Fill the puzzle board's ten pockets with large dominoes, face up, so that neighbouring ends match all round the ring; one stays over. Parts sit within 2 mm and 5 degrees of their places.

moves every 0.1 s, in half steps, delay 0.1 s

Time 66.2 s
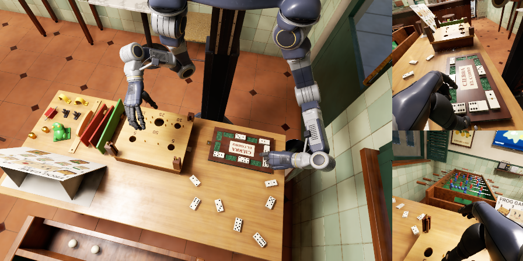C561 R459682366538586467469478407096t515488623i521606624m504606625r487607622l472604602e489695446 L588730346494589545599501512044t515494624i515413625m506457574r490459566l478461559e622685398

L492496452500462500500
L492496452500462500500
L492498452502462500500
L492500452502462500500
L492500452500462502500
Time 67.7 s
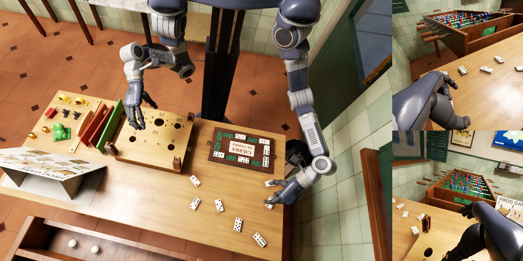C561 R459682366538586467469478407096t515488623i521606624m504606625r487607622l472604602e489695446 L580730304453587518536500593044t515494624i515413625m506457574r490459566l478461559e613688395

L489498454500462502500
L489498454500462502500
L489498454500462502500
L489500454500460502500
L489502454498460502500
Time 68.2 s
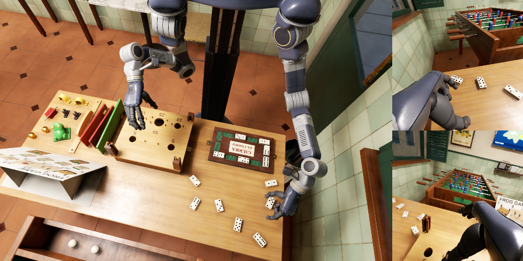C561 R459682366538586467469478407096t515488623i521606624m504606625r487607622l472604602e489695446 L577730289448586500500500600044t515494624i515413625m506457574r490459566l478461559e609689393

L489502456498462502500
L489504456500462500500
L489506454500462500500
L489508454500462502500
L489510454498460502500
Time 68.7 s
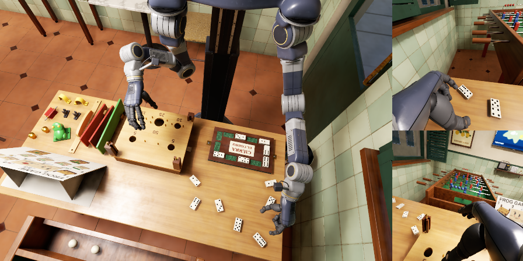C561 R459682366538586467469478407096t515488623i521606624m504606625r487607622l472604602e489695446 L574731275450585482465500594044t515494624i515413625m506457574r490459566l478461559e603688386

L489518456498462502500
L489530458498464502500
L491536466498470500500
L495542483500482500500
L499536494
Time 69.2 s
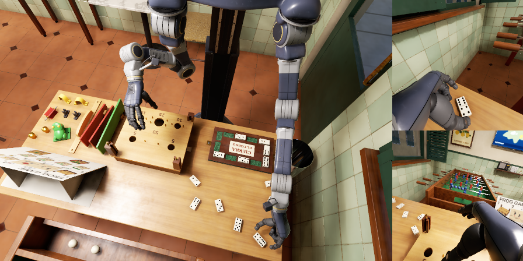C561 R459682366538586467469478407096t515488623i521606624m504606625r487607622l472604602e489695446 L572739264457584466438500579044t515494624i515413625m506457574r490459566l478461559e594685378

L500518500
hold
hold
hold
hold
L497508504t500496500i500505500
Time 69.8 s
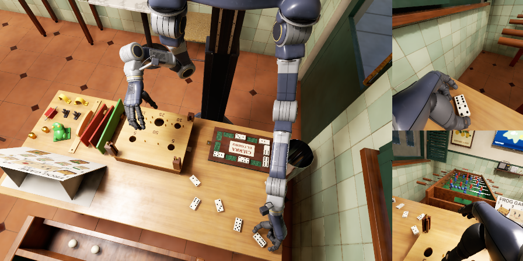C561 R459682366538586467469478407096t515488623i521606624m504606625r487607622l472604602e489695446 L572743263458584466437500578044t515494624i515413625m506457574r490459566l478461559e594685377

L495518505
L495516505t500496500i500505500
L498510502t500496500i500505500
Lt500496500i500505500
Li500505500
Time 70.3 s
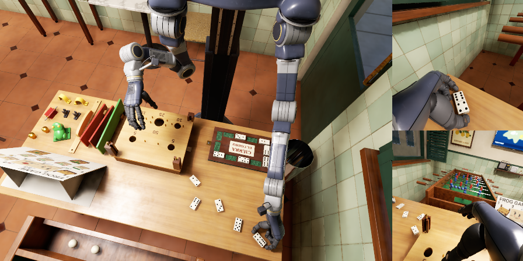C561 R459682366538586467469478407096t515488623i521606624m504606625r487607622l472604602e489695446 L571746263458584466437500578036t515489624i515419625m506457574r490459566l478461559e592684376

Lt500497500i500505500
Lt500496500i500505500
Li500502500
Lt501495499i501505499
L500496502t501488499i501512498m500500497r500500497l501500498
L500482502t502483497i502518496e512500502
L499464506t501483498m500500497l501499497
